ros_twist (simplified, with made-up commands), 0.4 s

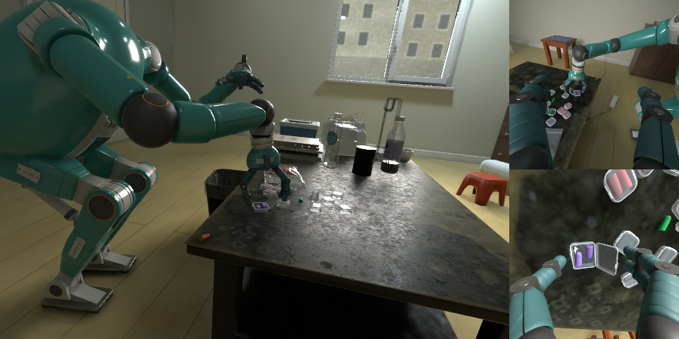R 613 -146 35, 14 4 -99, 96 25 15, 84, tips 0 -51 146, 12 50 147, -12 50 147. L 502 149 325, 4 -97 -24, -100 -5 4, 126, tips 0 75 145, 12 -74 147, -12 -74 147. Camera 577 -879 337, 0 96 -29, 100 2 7

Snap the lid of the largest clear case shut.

right_twist: {linear: {x: -0.005, y: -0.002, z: -0.011}, angular: {x: 0.03, y: -0.12, z: -0.01}}
right_gripper: {position: 0.076}
right_thumb: {thumb_x: 0.000, thumb_y: 0.010, thumb_z: 0.000}
right_index: {index_x: 0.000, index_y: -0.007, index_z: 0.000}
right_middle: {middle_x: 0.000, middle_y: -0.010, middle_z: 0.000}
left_twist: {linear: {x: 0.000, y: 0.000, z: 0.000}, angular: {x: 0.00, y: 0.00, z: 0.00}}
left_gripper: {position: 0.126}
left_thumb: {thumb_x: 0.000, thumb_y: 0.000, thumb_z: 0.000}
left_index: {index_x: 0.000, index_y: 0.000, index_z: 0.000}
left_middle: {middle_x: 0.000, middle_y: 0.000, middle_z: 0.000}
